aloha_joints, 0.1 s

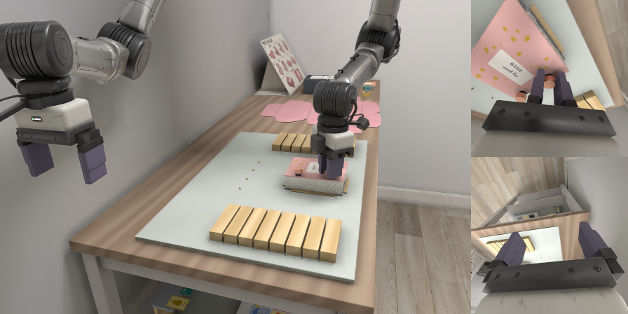R joints 35 15 -25 76 26 -102 20, 580 -222 1005, 0 0 -100, 0 -100 0, 94. L joints -35 -3 -16 114 -12 -81 144, 157 127 842, 0 0 -100, 76 65 0, 20. Torso joints 642. Base. Camera 949 199 1224, -85 -34 -40, -34 94 -6
[-0.610, -0.055, -0.279, 1.992, -0.208, -1.411, 2.511, 0.21, 0.603, 0.262, -0.434, 1.322, 0.458, -1.789, 0.345, 1.00, 0.642, 0.000, 0.000, 0.000]

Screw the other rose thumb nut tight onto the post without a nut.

[-0.553, 0.103, -0.418, 1.990, -0.137, -1.442, 2.233, 0.00, 0.604, 0.264, -0.433, 1.327, 0.459, -1.794, 0.345, 1.00, 0.640, 0.000, 0.000, 0.000]
